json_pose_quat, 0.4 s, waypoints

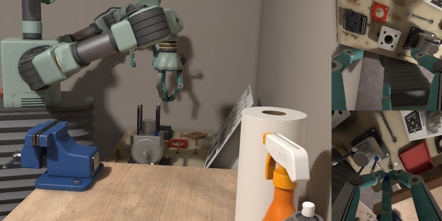R 446 -182 264, 1 -1 -100, 12 -99 1, 8, tips 0 -12 146, 10 6 147, -10 5 147. L 456 90 348, 1 1 -100, 39 -92 0, 102, tips 0 59 147, 51 -29 146, -51 -30 146. Base. Camera 38 -1435 494, 30 93 -21, 95 -30 3
{"right": {"position": [0.446, -0.182, 0.264], "rotation": [0.004, 0.998, 0.060, 0.004], "gripper": 0.008, "thumb": [0.000, -0.012, 0.146], "index": [0.010, 0.006, 0.147], "middle": [-0.010, 0.005, 0.147]}, "left": {"position": [0.456, 0.090, 0.348], "rotation": [0.002, -0.980, -0.200, -0.004], "gripper": 0.102, "thumb": [0.000, 0.059, 0.147], "index": [0.051, -0.029, 0.146], "middle": [-0.051, -0.030, 0.146]}, "base": [0.000, 0.000, 0.000]}

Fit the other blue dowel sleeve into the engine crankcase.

{"right": {"position": [0.384, -0.072, 0.257], "rotation": [0.000, 0.982, 0.190, -0.001], "gripper": 0.000, "thumb": [0.000, -0.007, 0.144], "index": [0.003, 0.002, 0.143], "middle": [-0.004, 0.001, 0.143]}, "left": {"position": [0.456, 0.091, 0.348], "index": [0.051, -0.030, 0.146]}}
